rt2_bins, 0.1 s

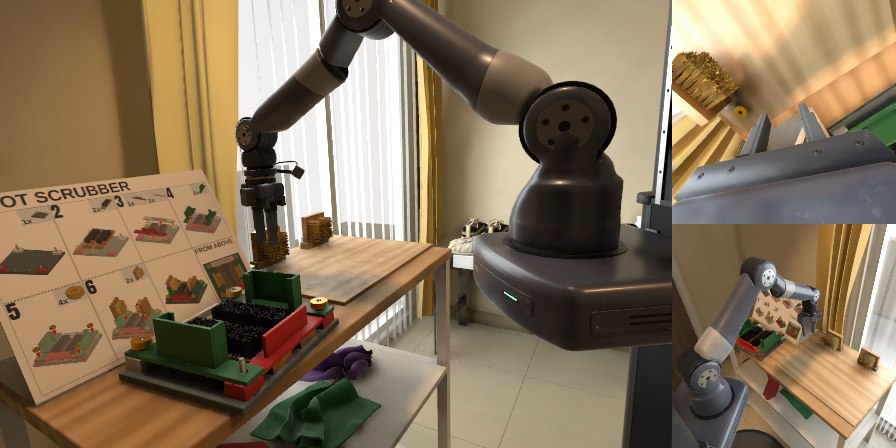R 535 -312 108, -1 1 -100, -58 81 1, 42. Base. Camera 417 587 314, -4 -98 -20, -100 5 -6

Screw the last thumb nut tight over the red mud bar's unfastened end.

0 132 120 124 127 129 141 157 128 128 128
